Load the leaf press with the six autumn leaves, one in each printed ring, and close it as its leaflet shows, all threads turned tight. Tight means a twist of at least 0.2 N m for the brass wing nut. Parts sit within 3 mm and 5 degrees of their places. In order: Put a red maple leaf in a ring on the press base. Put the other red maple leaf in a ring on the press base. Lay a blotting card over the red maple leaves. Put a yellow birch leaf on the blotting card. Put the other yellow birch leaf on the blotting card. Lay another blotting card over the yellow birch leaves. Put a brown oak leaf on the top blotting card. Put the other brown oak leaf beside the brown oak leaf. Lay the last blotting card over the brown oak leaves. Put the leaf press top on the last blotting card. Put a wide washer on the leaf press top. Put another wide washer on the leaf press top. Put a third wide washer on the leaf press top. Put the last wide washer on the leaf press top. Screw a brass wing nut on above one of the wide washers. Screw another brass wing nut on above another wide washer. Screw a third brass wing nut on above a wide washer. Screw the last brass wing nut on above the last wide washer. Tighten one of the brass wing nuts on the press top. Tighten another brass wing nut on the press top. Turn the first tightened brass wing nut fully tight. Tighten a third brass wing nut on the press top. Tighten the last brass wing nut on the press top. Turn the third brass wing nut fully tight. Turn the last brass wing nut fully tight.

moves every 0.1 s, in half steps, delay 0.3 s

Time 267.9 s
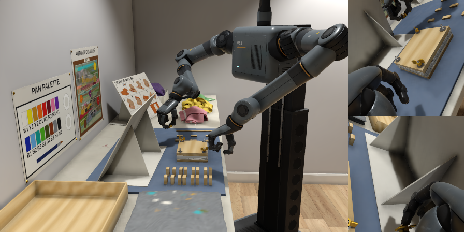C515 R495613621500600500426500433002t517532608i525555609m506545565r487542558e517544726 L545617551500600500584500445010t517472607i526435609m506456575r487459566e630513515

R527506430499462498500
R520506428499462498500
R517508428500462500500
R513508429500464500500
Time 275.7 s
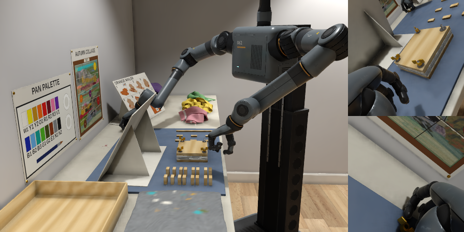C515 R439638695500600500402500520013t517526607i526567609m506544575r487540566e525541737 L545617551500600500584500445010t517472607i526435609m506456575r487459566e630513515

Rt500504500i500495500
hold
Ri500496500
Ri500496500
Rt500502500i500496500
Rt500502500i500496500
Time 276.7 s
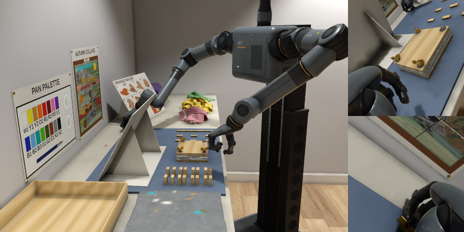C515 R439638695500600500402500520005t517530607i525560609m506544575r487540566e525541737 L545617551500600500584500445010t517472607i526435609m506456575r487459566e630513515

Rt500501499i500499499m500500499
Rt501502499i500498498m500500497r500500497
hold
Rt501504500i500496499m500500497r500500497
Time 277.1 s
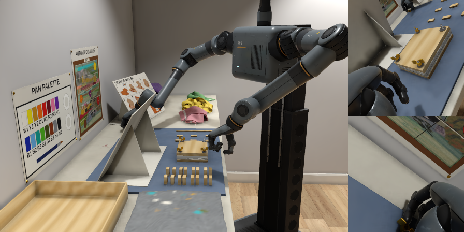C515 R439638695500600500402500520002t517532607i525557609m506544575r487540566e525541737 L545617551500600500584500445010t517472607i526435609m506456575r487459566e630513515

Rm500500497r500500497
R500500500
R500494500m500500497r500500497
R502482499
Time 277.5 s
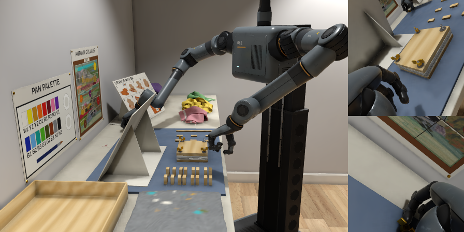C515 R439638695500600500402500520001t517533607i525557608m506544572r487540563e525541737 L545617551500600500584500445010t517472607i526435609m506456575r487459566e630513515

R509464492500496500500m500500497r500501498
R524454479500488500500e501454517
R549456458500478500500t501503498m500500497r500501499
R567464440500470500500
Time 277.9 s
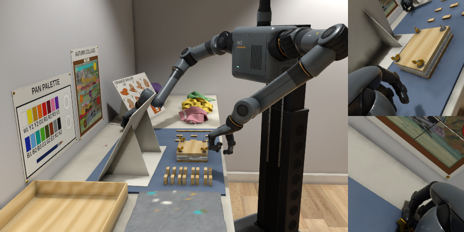C515 R439636695500600500402500520001t517533608i525556609m506544569r487540560e525540737 L545617551500600500584500445010t517472607i526435609m506456575r487459566e630513515

R578472431499464498500
R581478428499464498500
R580482427502464499500
R581484426502464499500
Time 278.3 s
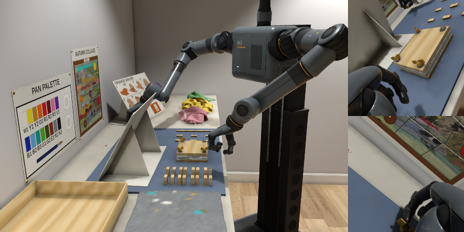C515 R451626685500600500400500502001t517533607i525556609m506544565r487541559e528529742 L545617551500600500584500445010t517472607i526435609m506456575r487459566e630513515

R582488427499464498500
R581490428499464498500
R581490426499462498500e497504497
R580490427499464498500e494510492
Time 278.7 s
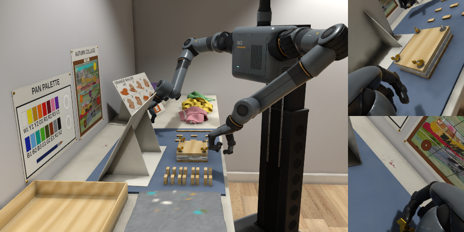C515 R468622670500600501403500475001t517533607i525556609m506544565r487541559e529527744 L545617551500600500584500445010t517472607i526435609m506456575r487459566e630513515

R582492427499464498500e492516491
R582494427499464498500e491522489
R581494426500464500500
R582496427502464499500
